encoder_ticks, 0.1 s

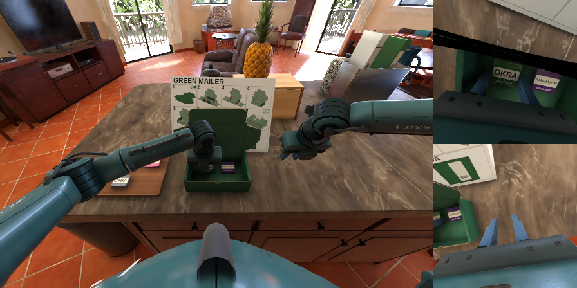R joints 113 54 -124 119 -104 62 -113, 463 -235 128, 34 0 -94, 1 -100 0, 30. L joints 61 17 -74 87 53 -90 65, 497 40 18, 17 0 -99, 1 -100 0, 54. Torso joints 497. Base. Head 0 43. Camera 112 0 510, 73 0 -68, 0 -100 0
3339,2667,640,3403,864,2754,763,30,2743,2245,1202,3036,2652,1025,2785,54,497,0,0,2048,2048,2538

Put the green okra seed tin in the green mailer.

3339,2667,640,3403,865,2754,762,30,2742,2245,1202,3035,2651,1026,2785,69,497,0,0,2048,2049,2538
